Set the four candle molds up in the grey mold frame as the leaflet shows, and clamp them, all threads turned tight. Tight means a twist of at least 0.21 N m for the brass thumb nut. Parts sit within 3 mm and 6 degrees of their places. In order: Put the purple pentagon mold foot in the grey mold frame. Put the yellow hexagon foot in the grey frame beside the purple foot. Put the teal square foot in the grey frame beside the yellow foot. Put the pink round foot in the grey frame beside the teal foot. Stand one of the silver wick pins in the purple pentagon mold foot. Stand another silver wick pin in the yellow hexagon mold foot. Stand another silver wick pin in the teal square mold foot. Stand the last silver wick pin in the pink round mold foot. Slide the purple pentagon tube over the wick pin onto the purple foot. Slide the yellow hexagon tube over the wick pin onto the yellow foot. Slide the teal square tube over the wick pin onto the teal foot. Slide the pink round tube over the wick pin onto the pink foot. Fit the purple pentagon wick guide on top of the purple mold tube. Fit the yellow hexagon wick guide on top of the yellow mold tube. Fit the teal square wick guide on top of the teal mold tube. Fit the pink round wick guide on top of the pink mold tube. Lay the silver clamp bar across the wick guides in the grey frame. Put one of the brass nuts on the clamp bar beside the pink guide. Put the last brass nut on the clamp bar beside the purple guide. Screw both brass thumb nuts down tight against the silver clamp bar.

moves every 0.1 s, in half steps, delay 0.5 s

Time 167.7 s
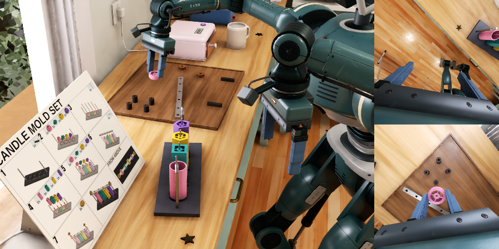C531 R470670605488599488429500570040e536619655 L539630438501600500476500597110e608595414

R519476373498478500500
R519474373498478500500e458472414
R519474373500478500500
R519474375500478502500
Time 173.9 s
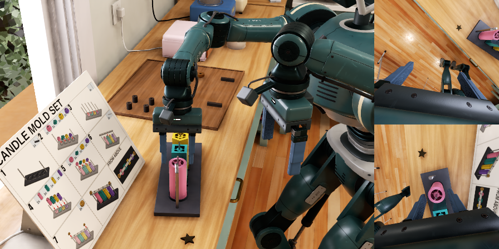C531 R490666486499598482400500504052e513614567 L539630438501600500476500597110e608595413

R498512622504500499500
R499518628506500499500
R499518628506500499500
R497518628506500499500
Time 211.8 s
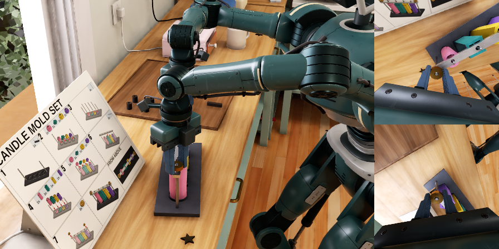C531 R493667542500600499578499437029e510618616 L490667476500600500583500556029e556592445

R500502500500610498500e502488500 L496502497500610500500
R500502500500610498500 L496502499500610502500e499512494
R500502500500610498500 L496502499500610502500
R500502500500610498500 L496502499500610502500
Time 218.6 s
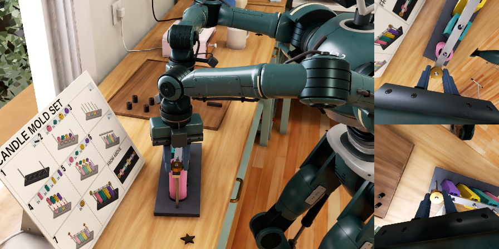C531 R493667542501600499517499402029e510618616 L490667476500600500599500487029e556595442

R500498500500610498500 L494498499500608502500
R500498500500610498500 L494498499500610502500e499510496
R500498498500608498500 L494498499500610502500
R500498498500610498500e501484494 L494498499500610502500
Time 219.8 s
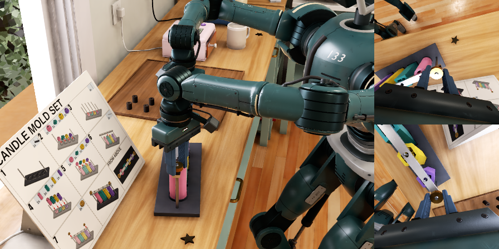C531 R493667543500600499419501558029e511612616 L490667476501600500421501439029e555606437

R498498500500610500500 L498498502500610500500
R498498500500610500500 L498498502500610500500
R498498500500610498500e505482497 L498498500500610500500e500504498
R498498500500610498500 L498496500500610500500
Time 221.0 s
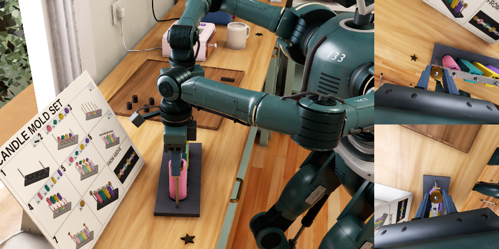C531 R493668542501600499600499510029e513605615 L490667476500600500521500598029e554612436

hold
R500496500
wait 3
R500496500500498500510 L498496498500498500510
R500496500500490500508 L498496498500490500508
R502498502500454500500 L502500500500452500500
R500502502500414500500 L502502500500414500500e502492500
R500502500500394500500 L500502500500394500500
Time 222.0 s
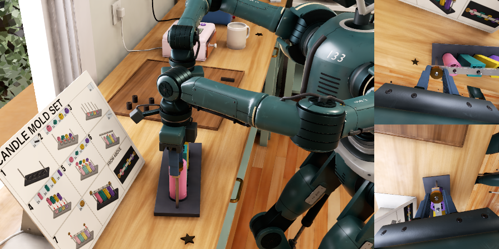C531 R493668542501600499600500508029e513605615 L490667476500600500522500597029e554612436

R500500500500390502500 L500500500502390500500
R500500500500390502500 L500500500502390500500e502486502
R500500500500390502500 L500500500500392500500
R500500500500390502500 L500500502500392500500
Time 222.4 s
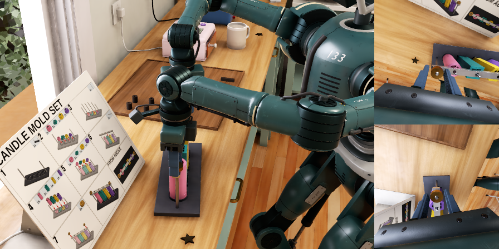C531 R493667543501600499595500531037e513606615 L490667476500600500498500600037e554611436

R500500500500392500500e500506502 L500500500502390500500
R500500500500392500500 L500500500502390500500
R500500500500390502500 L502500500500390500500
R500500500500390502500 L500500500500390500500e501484504
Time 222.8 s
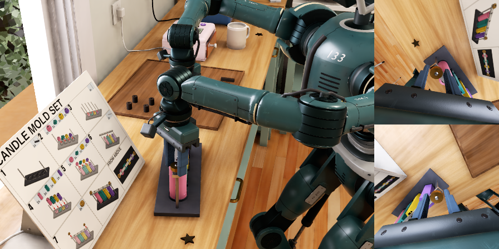C531 R493667542501600499542501591037e512609616 L490667476500600500426500567037e555608436

R500500500500390502500 L500498500500390500500
R500500500500392500500 L500498500500392500500
R500502500500390500500 L500502502502390500500
R500500500498390502500e500504502 L500500502502390500500e503484507
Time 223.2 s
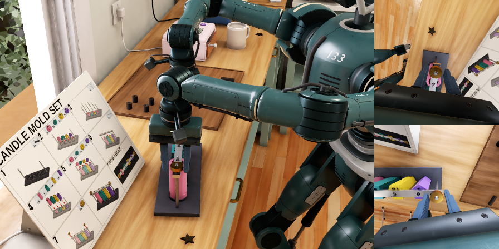C531 R493667542501600499453501588037e512611616 L490667476500600500402500481037e555607437

R500500500498390502500 L500500500500390500500
R500498500500390500500 L500498500500390500500
R500500500500390500500 L500500500500392500500
R500500500500390502500 L500500500500392500500
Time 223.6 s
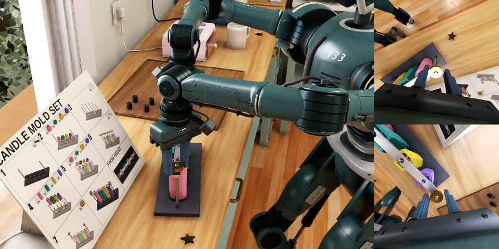C531 R493667542501600499407501536037e511614616 L490667476500600500438500421037e555604437

R500500502500392502500 L500500500502390500500e502480509
R500500500500390502500 L502500500502390500500
R500500500500390500500e500504502 L502500500500390498500
R500500500500390500500 L500500500500390498500
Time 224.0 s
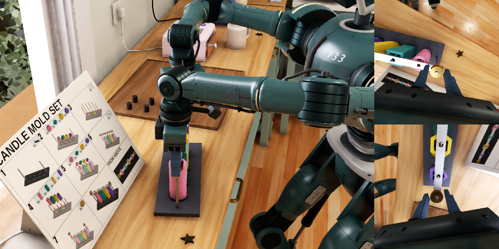C531 R493667542501600499411500455037e511615616 L490667476500600500516500401037e555601439

R500500500500390502500 L498500500500390500500
R500500500500390502500 L500500500500392500500
R500500500500392500500 L502500500500392500500
R500500500500392500500e500500500 L500500500500390500500
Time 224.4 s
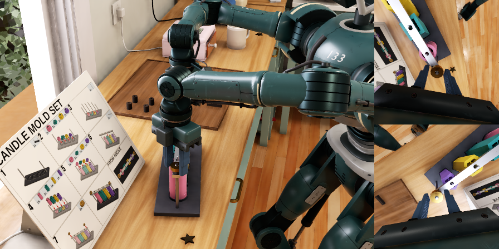C531 R493667542501600499482499402037e511617616 L490667476500600500588500453037e556597441

R500500500500398502483 L500500502502398500483
R500500500500436502500 L500498502502438500500
R500500500500486500500 L500500500500486500500
R500500500500544500500 L500498500500544500500
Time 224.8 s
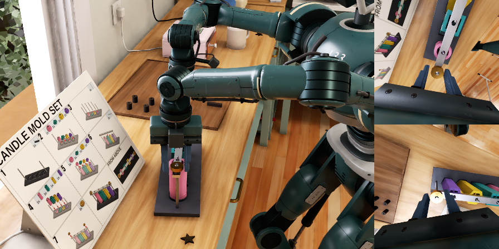C531 R493667543501600499551499414037e510619616 L490667476500600500597500523037e556593443

R500500500500588500500 L500498500500588500500
R500500500500606498500 L498498500500606500500
R500500500500610498500 L498498498498608500500e498516491
R500500500500610498500e502486500 L498498498500608502500
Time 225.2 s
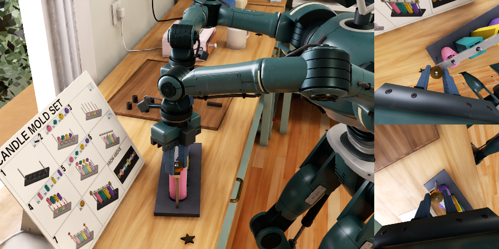C531 R493667542501600499589499455029e510619616 L490667476500600500570500572029e556591445

R500500500500608498500 L498498498500610502500
R500500500500610498500 L496498497500610502500
R500500500500610498500 L496498497500608502500
R500500500500610498500 L496498497500610502500e499508496
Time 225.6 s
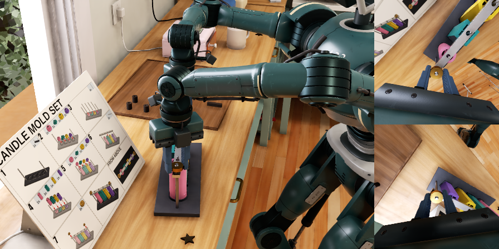C531 R493667542500600499546499411029e510618616 L490667476500600500598500518029e556595442

R500500500500610498500 L496498497500610502500
R500500500500610498500 L494498499500610502500
R500500500500610498500 L494498499500610502500
R500500500500610498500e502484498 L494498499500608502500
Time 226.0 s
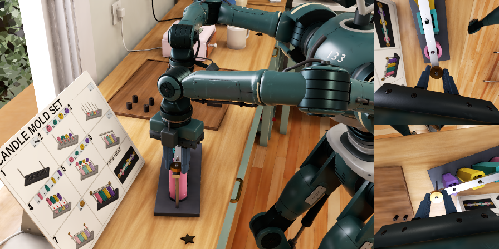C531 R493667542501600499467499406029e511616616 L490667476501600500580500440029e556599440

R500500500500610498500 L494498499500610502500
R500500500502610498500 L494498499500610502500
R500500500501608496500 L494498499502610502500
R500500500500608498500 L496498501502608502500e501506496
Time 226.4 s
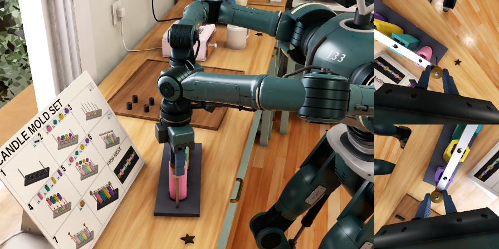C531 R493667542500600499408500460029e511615616 L490667476501600500511500401029e555602439

R500500500500610498500 L496496501500608502500
R500500500500610498500 L496496501500610502500
R500500500500610498500 L496496501500610502500
R500498500500610498500e504484501 L496496501500610502500
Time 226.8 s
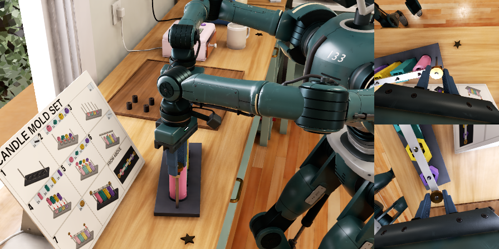C531 R493667542500600499408500540029e511613616 L490667476501600500434500425029e555606437

R500498500500610498500 L498496502502610502500
R500498500500610498500 L498496502500610500500
R500498500500610500500 L498496502500610500500e500502500
R500498500500610500500 L498496500500610500500
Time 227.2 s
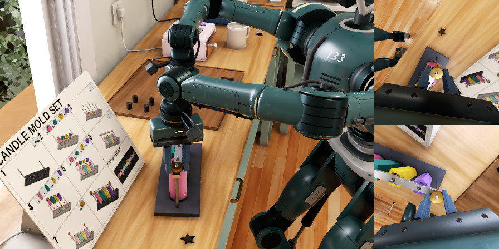C531 R493667542500600499467501594029e512611616 L490667476501600499400501496029e555608437

R500498500500610500500 L498496500500610502500
R500498500500610498500 L498496500500610502500
R500498500500602498500e505482497 L498496500500602500500
R500498500500564498500 L498496498500562500500
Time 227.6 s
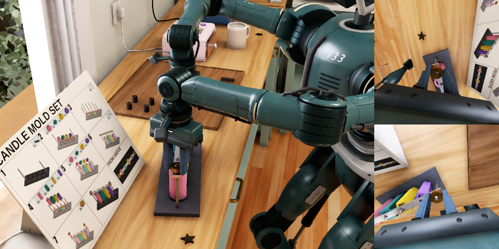C531 R493667542501600499547500588029e512608615 L490667476500600500429500571029e554610436

L498496498500522500500
hold
R500498500500500500500
hold
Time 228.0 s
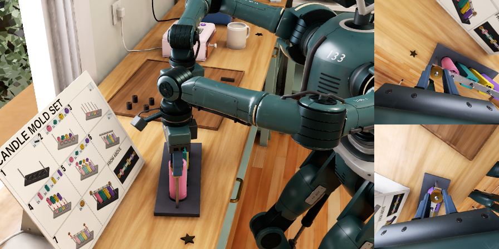C531 R493667543501600499596500526029e513605615 L490667476500600500504500600029e554612436

hold
hold
R500498500500500500510 L498496498500498502510
R500498500500490500508 L498496498500490502508
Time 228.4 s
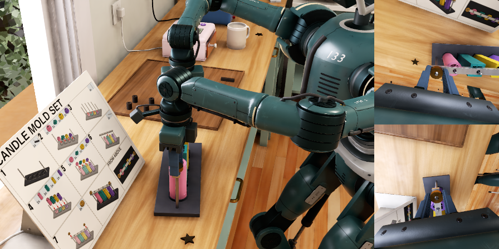C531 R493667543501600499600499508029e513605615 L490667476500600500523500597029e554612436

R500500500500452500500 L500498498500452500500
R500502500500414500500 L502502500500412498500
R500502500500394500500 L502502502502394498500e502486502
R500500500500390502500 L500500500502390500500
R500500500500392502500 L500498500500390500500
R500500500500390502500 L500500500500390500500
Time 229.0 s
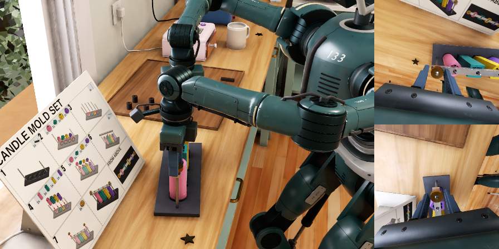C531 R493667542501600499597500523037e513605615 L490667475499600500508500600037e554612435

R500500500500390502500 L500500500500390500500
R500500500500390502500e500506502 L500500500500392500500
R500500500500390500500 L500500500502390500500e501484504
R500500500500392500500 L500500500502390500500
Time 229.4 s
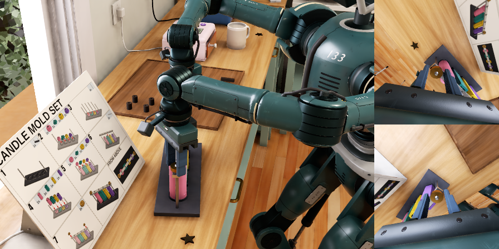C531 R493667542501600499551500586037e512608615 L490667476500600500433500574037e555609436

R500500500500392502500 L502500500500392500500
R500500500498390502500 L500500502500392500500
R500500500498390500500 L500500502500390500500
R500500502500390500500 L500500500500390500500
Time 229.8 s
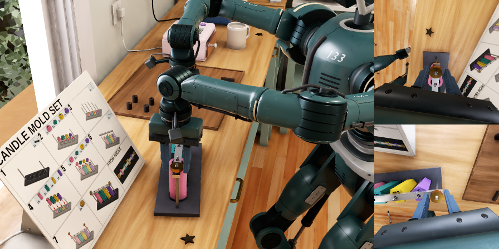C531 R493667542501600499472501596037e512610615 L490667476500600500400500501037e555607437

R500500500500390502500e500504500 L500500500502390500500e503482505
R500500500500390502500 L500500500502390500500
R500500500500390502500 L500500500500390500500
R500500500500390502500 L500500500500390500500
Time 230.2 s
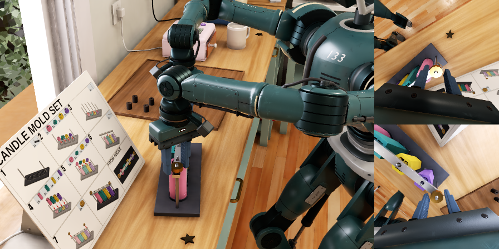C531 R493667542501600499411502545037e511613616 L490667476500600500431500428037e555605437

R500500500500392500500 L500500500500392500500
R500500500500392500500 L500500500500392500500
R500500500500390500500e500502500 L500498500502390500500e500480510
R500500500500390502500 L500500500502390500500
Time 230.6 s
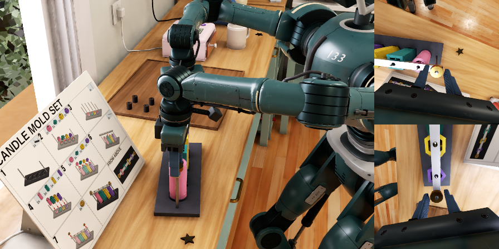C531 R493667542500600499406500465037e511615616 L490667476500600500506500400037e555602439

R500498500498390502500 L502500500500390498500
R500500500500390500500 L502500500500390498500
R500500500500392500500 L500500500500392500500
R500502500500390502500 L500500502500390500500
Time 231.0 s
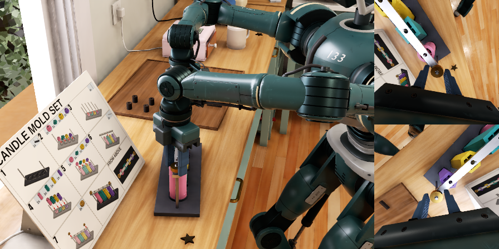C531 R493667542501600499471499404037e511617616 L490667476500600500583500444037e556599440

R500500500500390502500e500500500 L500500500500390500500e501478516
R500500500500398502483 L500498500500398500483
R500498500500436500500 L500500500502438500500
R500500500500486500500 L500500500502486500500
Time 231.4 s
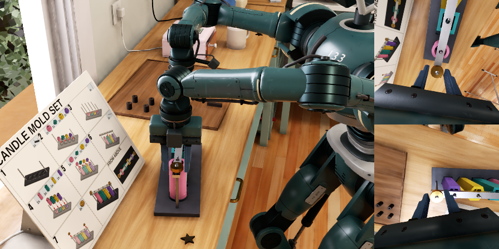C531 R493667542501600499541499409037e510619616 L490667476500600500599500513037e556595442

R500500500500544500500 L498500500500542500500
R500500500500588498500 L498500500500588500500
R500500500500606498500 L498500500500608500500
R500500500500608498500 L498500500500610500500
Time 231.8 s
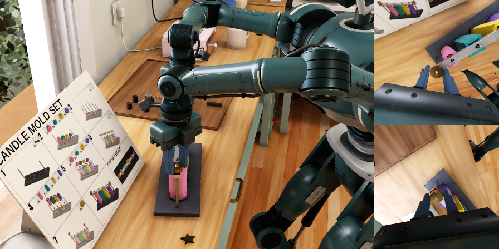C531 R493667542501600499590499456029e510619616 L490667476500600500569500572029e556591445

R500500500500610498500e502486500 L498500500500612500500
R500500500500610498500 L498500500500610502500
R500500500500610498500 L496500499500610502500e499510494
R500500500500610498500 L496500499500612502500
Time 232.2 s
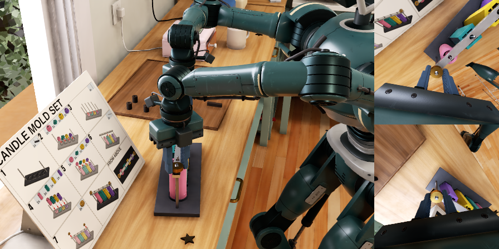C531 R493667542501600499555499417028e510619616 L490667476500600500596500528029e556594443

R500498500500610500500 L496500499500612502500
R500498500500610498500 L496500499500610502500
R500498500500610498500 L496500499500610502500
R500498500500610498500 L496500499500612502500
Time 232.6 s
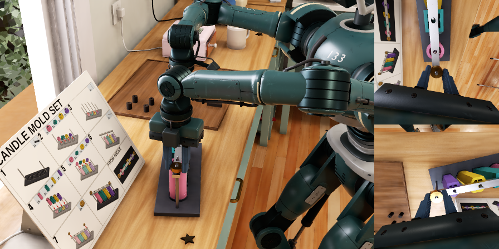C531 R493667542501600499467499406028e511617616 L490667476500600500580500441029e556598440

R500498500500610498500e502484498 L496500499500610502500
R500498500500610498500 L496500499500610502500
R500498500502610498500 L496500499500610502500e498508498
R500498500502610498500 L496498499500610502500
